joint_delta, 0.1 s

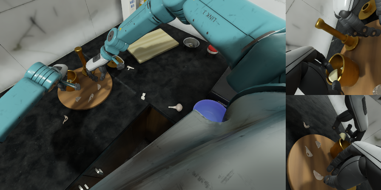R joints 99 23 -140 70 0 19 95, 570 -128 70, 5 7 -100, 47 88 9, 9, tips 15 35 124, 21 59 125, 4 59 125. L joints 64 7 -73 68 20 -59 35, 616 7 90, 21 19 -96, -88 46 -11, 10, tips 17 -28 107, 18 -63 107, 6 -44 68. Torso joints 361. Base. Head -37 57. Camera 106 -42 584, 43 -32 -84, -60 -80 0

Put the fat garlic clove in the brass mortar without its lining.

R500500500500500500500501t500500500i500500500m499501500 L513453543379552552493497t500499499i501504499m500500501 B500500500 E499500
